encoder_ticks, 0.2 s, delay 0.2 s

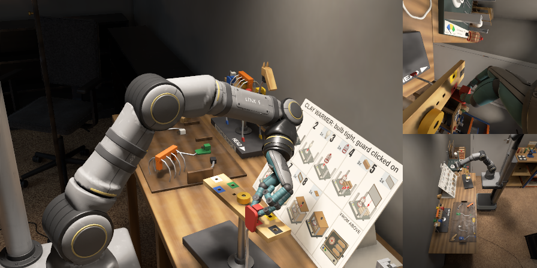R joints -16 32 -6 82 -38 111 71, 400 -37 221, -77 -15 -62, 19 -98 0, 4, tips 13 28 104, 13 52 105, 6 38 53. Torso joints 575. Base. Camera 39 -729 761, 30 85 -44, 94 -33 0
1870,2412,1984,2975,1611,3314,2854,4,13,28,104,13,52,105,6,38,53,575,0,0,2048

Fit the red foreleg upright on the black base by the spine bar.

1868,2399,1986,3001,1613,3291,2865,0,16,53,93,18,29,94,6,38,53,575,0,0,2048
